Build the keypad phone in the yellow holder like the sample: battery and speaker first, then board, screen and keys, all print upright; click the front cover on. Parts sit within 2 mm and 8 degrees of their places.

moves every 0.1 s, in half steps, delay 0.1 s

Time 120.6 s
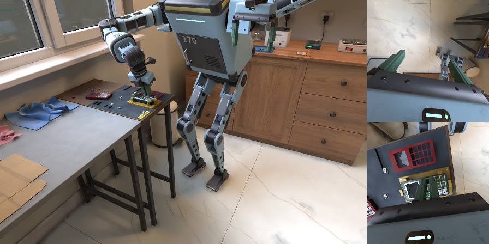C531 R453621516515595528588500452008e406555566 L551552447501600500425501566110e621502478

R500500500500500498504
R500500500500500500497
hold
hold
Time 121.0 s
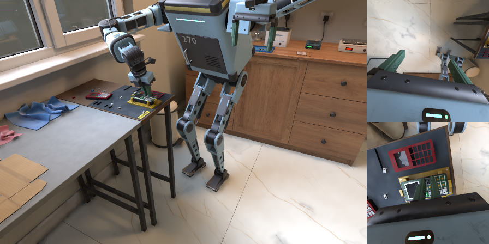C531 R453621516516595528588499452015e406555567 L551552447501600500425501566110e621502478

R500500500500500500497
hold
hold
hold
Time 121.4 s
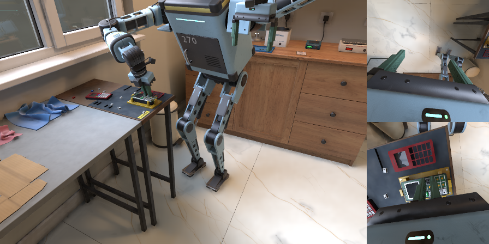C531 R453621516516595528588499452012e406555567 L551552447501600500425501566110e621502478

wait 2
R498486500500498500500
R490472500498496500500
R460472506496488499500
R425482515496476499510
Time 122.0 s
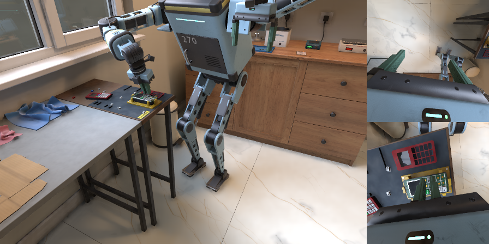C531 R452617516515595527589499454012e406553567 L551552447501600500425501566110e621502478

R395492518494464500500
R379498520490456500500
R374500523490448500500
R372500524492444500500
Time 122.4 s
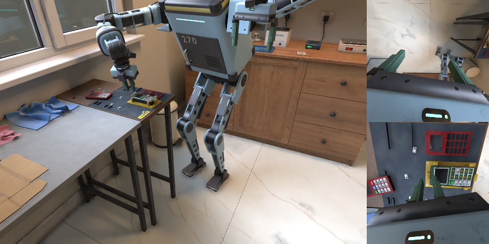C531 R429615520508597525598497481022e400550577 L551552447501600500425500566110e621502478

R372502524494440501500e479482548
R373502521494438501500e483482541
R373504521495438503500
R374506523497438503500
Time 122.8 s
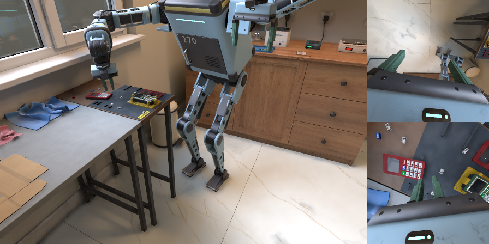C531 R402615525497598521597497525022e395547587 L551552447501600500425500566110e621502478

R374516523499440504500
R373520521501442504500
R378524522503446505500
R382524521503450505500
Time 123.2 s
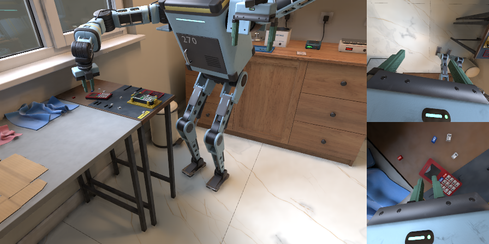C531 R374619530486598517577500563022e393547594 L551552447501600500425501566110e621502478

R399522517503462503500
R423518513501472504500
R452516508500484502500
R474516504500492502500
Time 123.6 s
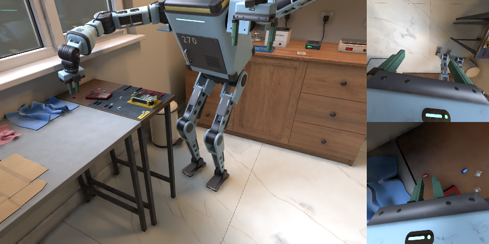C531 R355623533480597515559500581022e393550595 L551552447501600500425501566110e621502478

R491512498
R498510499
hold
hold
